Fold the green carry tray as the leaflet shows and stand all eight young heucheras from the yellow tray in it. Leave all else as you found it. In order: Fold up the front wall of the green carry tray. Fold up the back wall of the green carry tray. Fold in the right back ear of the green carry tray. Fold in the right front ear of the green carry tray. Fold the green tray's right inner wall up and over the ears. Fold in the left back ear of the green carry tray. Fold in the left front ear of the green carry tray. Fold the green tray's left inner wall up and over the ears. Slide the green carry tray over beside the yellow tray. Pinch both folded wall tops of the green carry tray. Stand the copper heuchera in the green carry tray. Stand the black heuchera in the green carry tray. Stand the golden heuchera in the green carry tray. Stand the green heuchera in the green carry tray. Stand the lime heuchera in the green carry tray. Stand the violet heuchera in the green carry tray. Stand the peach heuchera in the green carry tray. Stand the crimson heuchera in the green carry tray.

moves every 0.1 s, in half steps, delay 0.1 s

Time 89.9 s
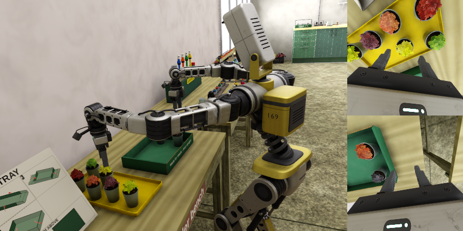C520 R500620609500600500542500591050e572568612 L419629494500600500461500592074e482578458

L498572494500500500497
L497566497
L498554499
L499532498
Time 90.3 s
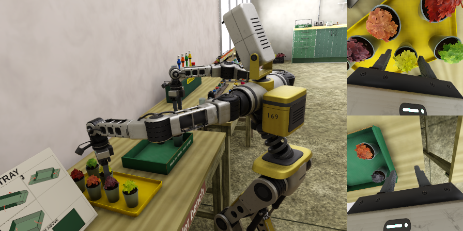C520 R500620609500600500542500591050e572568612 L419646493500600500461500592071e481581459

hold
hold
L500498500500500500497
hold
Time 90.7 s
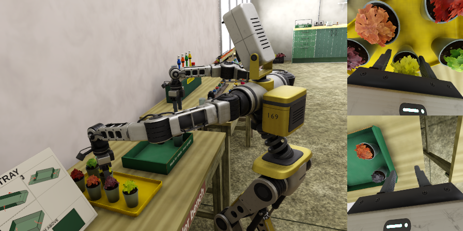C520 R500620609500600500542500591050e572568612 L419648492500600500461500592071e481581459

L500500500500500500497
hold
L500500500500500500497
hold
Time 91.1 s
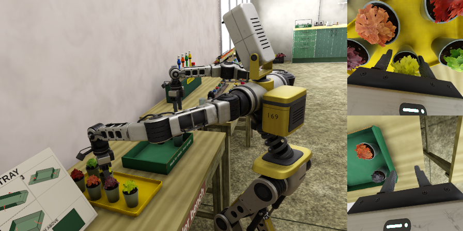C520 R500620609500600500542500591050e572568612 L418648492500600500461500592064e481581459

L500500500500500500497
hold
L500500500500500500497
hold
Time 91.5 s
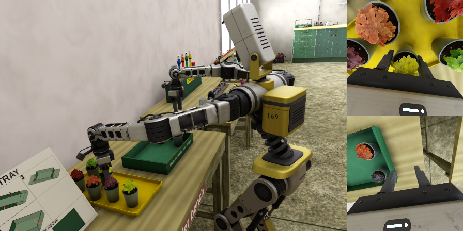C520 R500620609500600500542500591050e572568612 L418648492500600500461500592058e481581459

L500500500500500500497
hold
L500496500
L500476500
L500454500
L500444500
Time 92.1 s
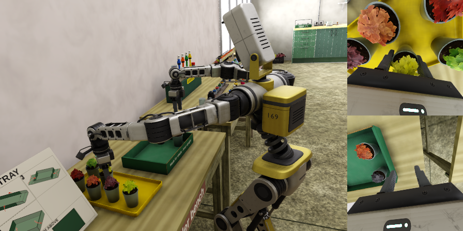C520 R500620609500600500542500591050e572568612 L418645492500600500461500592058e482581458

L500446500
L500466500
hold
hold
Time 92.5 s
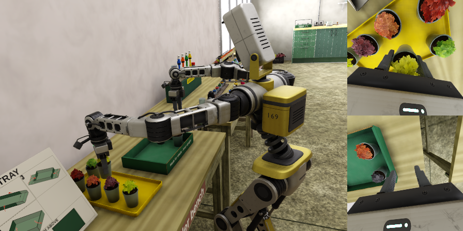C520 R500620609500600500542500591050e572568612 L418635492500600500461500592058e482580458

hold
L511472518
L523448537
L535460561
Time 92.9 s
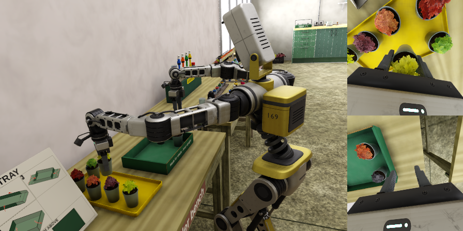C520 R500620609500600500542500591050e572568612 L420631495500600500461500592058e482579458

L546484578
L551496588e493492519
L554498589e490492524
L554500589e489490528
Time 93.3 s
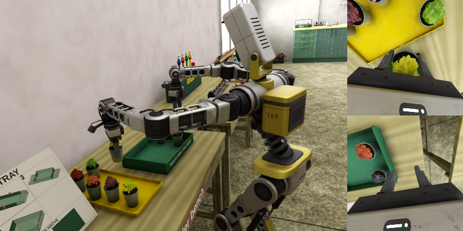C520 R500620609500600500542500591050e572568612 L430628512499600499461500592058e481578460

L554500589e485492535
L554498589
L554500589
L554500589
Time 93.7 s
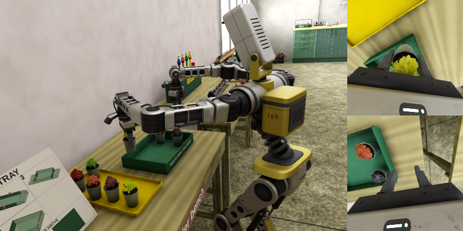C520 R500620609500600500542500591050e572569612 L444628535500600499461500592058e476576471

L554500589
L551500588
L551500588
L553504587e492494571
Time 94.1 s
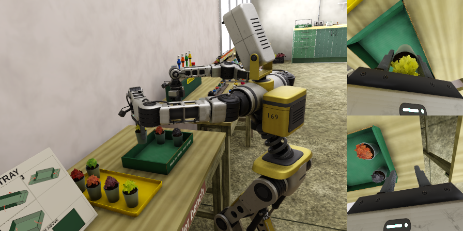C520 R500620609500600500542500591050e572569612 L454628552500600499461501592058e474575481

L550512584e496496569
L539536566e499508556
L526560543e500518539
L512572520e500524516
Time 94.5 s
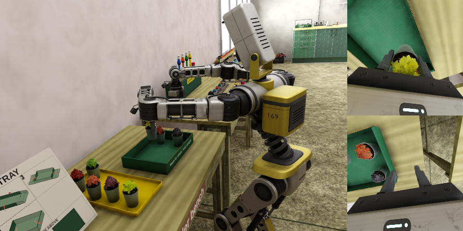C520 R500620609500600500542500591050e572569612 L464636569500600499461501592058e473577498

L502570506e500524506
L500554500e501520502
L500536500502500499516
L499518498
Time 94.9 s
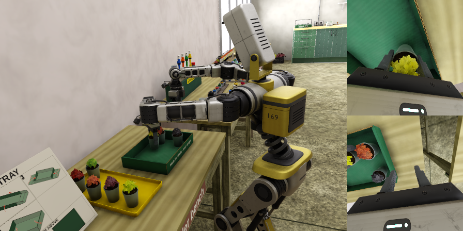C520 R500620609500600500542500591050e572569612 L465647570500600500461500592058e473581500

L499504498500500500500
hold
hold
hold
L500464500
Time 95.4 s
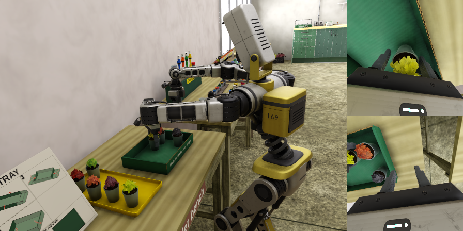C520 R500620609500600500542500591050e572569611 L464648570500600500461500592074e473582499

L500428500500500500503
L497408497
L489408489500502500500
L464430468499504502500
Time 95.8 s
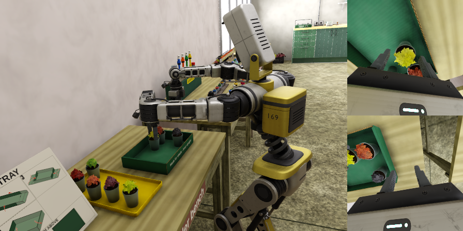C520 R500620609500600500542500591050e572569611 L464635570500600500461500592077e473577498

L441460446497506505500e501482458
L428482435497506505500e502488454
L425496429497508505500
L425502429498508507500
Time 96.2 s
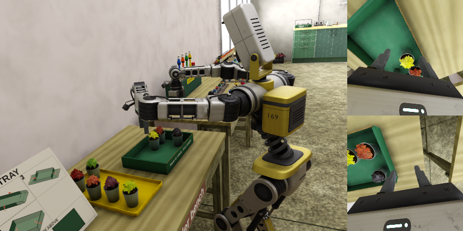C520 R500620609500600500542500591050e572569611 L451625557497600499465500594077e473573488

L425502429500508506500
L423500430499508504500
L423500430498506507500
L425502429498508507500e504498476
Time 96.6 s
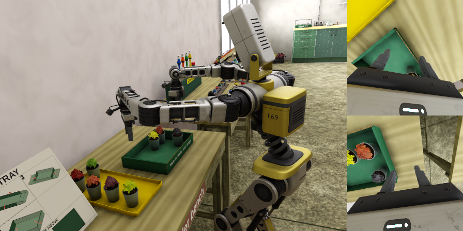C520 R500620609500600500542500591050e572569612 L436625544493600499470499596077e474575481

L425502429498508507500
L423500430498508507500
L425502429498508507500
L425500429498508507500
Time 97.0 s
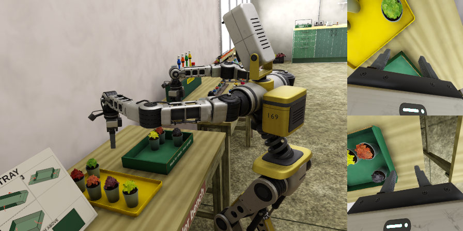C520 R500620609500600500542500591050e572568612 L419625528488599498476500597077e475575477

L425500431498508507500
L437500443497506505500
L450500456499504504500
L473500478
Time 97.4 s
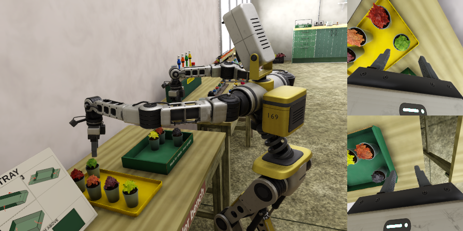C520 R500620609500600500542500591050e572569612 L403625513484599497481500598077e474576478

L492500494
hold
hold
L498526501
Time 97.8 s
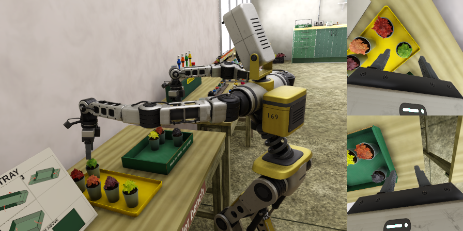C520 R500620609500600500542500591050e572569612 L400625510483598497482500598077e474576480

L498554499e500512500
L497570497
L497572497500500500497
L499566498
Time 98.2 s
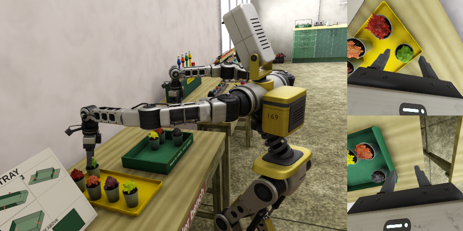C520 R500620609500600500542500591050e572569612 L399635509483598497482500598077e474579480

L500554500500502500497
L499530498
L499510498
hold
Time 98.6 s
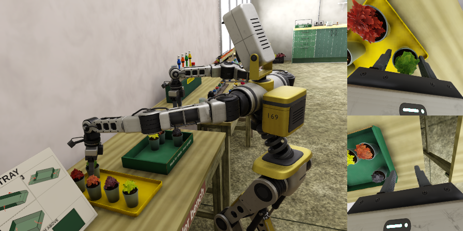C520 R500620609500600500542500591050e572569612 L399647509483598497483500599071e474583481

L500500500500498500497
hold
L500500500500500500497
hold
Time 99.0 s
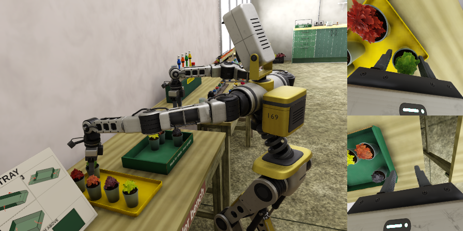C520 R500620609500600500542500591050e572569612 L399647509483598497482500598068e474583481

L500500500500500500497
hold
L500500500500500500497
hold
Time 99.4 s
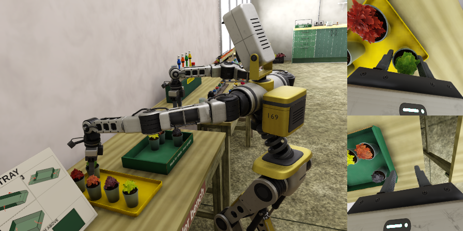C520 R500620609500600500542500591050e572569612 L399647509483598497482500598059e474583481

L500500500500500500497
hold
L500496500
L500476500
L500454500
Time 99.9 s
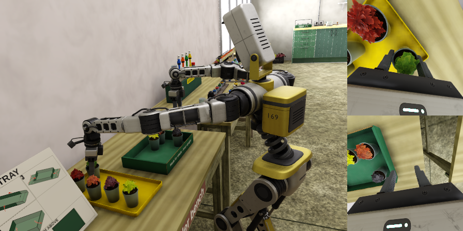C520 R500620609500600500542500591050e572569612 L399647509483598497482500598058e474583481

L500442500
L500446500
L501466502
hold
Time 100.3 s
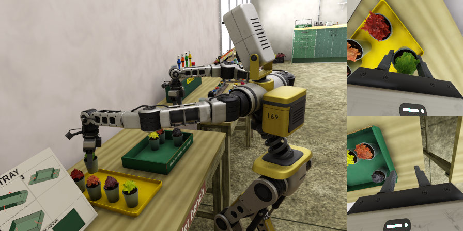C520 R500620609500600500542500591050e572569612 L399635509483598497482500598058e474579480

hold
hold
L517472508
L537448521500498500500
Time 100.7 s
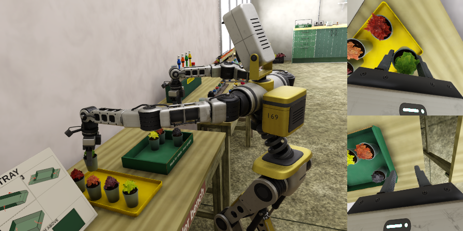C520 R500620609500600500542500591050e572569612 L400634509483599497482500598058e474579480

L561458533500494500500e510482460
L581484544500494500500e513492455
L590498548500494500500e512498461
L592500549500492500500
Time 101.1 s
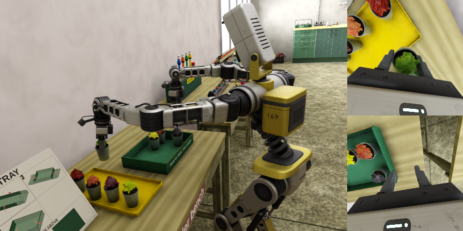C520 R500620609500600500542500591050e572568612 L414626517482598496479500598058e476576471

L592500549499492498500
L591500552499494498500
L591502552501494498500
L592502549501494498500
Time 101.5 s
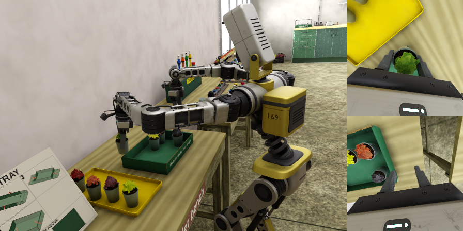C520 R500620609500600500542500591050e572569612 L434626529483598495474500597058e478576468

L590500550500492500500
L591500552500492500500e492488525
L591502552499494498500
L590500550501494498500
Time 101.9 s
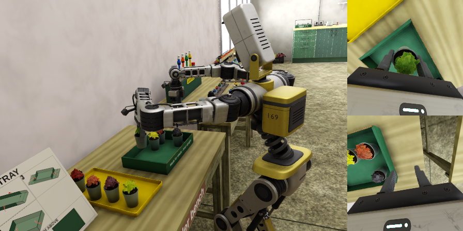C520 R500620609500600500542500591050e572569611 L457626541483598494468500595058e476575473

L590500550501494498500
L590500550500492500500
L589504550500492500500
L586510547499494498500e493490566
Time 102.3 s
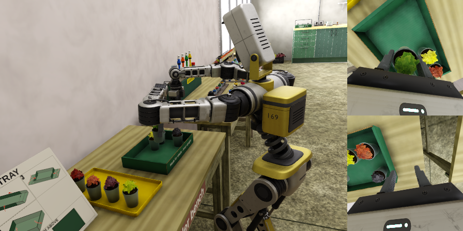C520 R500620609500600500542500591050e572569611 L477627552483598493463500593058e473574485

L566536536499496498500
L544560525502496499500
L522574513
L507570504
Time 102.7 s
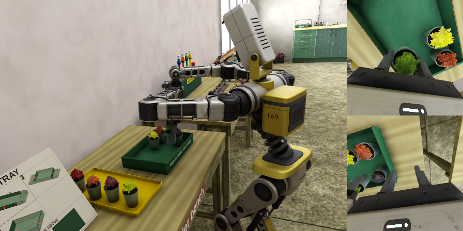C520 R500620609500600500542500591050e572568612 L488638558484598493460500592058e473577495

L500554500
L498536499500500500516
L500518500
L500504500
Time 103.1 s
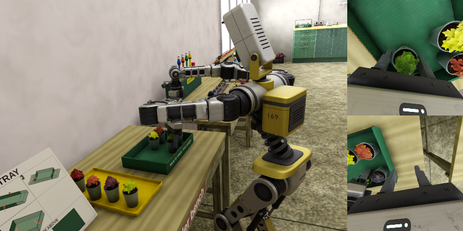C520 R500620609500600500542500591050e572568612 L488647558484598493460500592074e473580495

hold
hold
L500500500
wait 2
L500462500500500500503
